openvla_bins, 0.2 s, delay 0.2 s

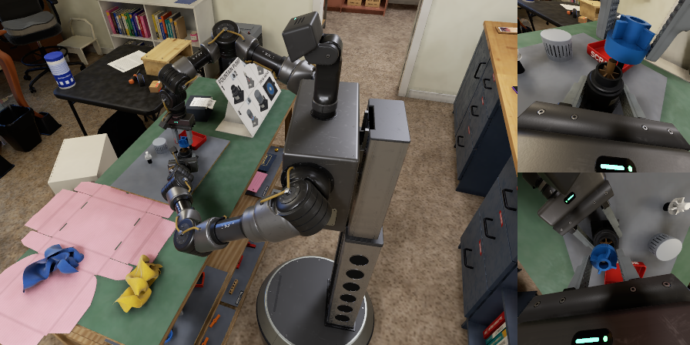R -301 -129 1378, 4 72 69, -97 -13 19, 45. L -306 -64 1430, -11 -40 91, 99 -12 6, 58. Base. Camera 968, -4 -72 -69

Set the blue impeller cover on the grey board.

148 127 142 129 150 149 79 128 128 128 128 128 128 106 128 128 128
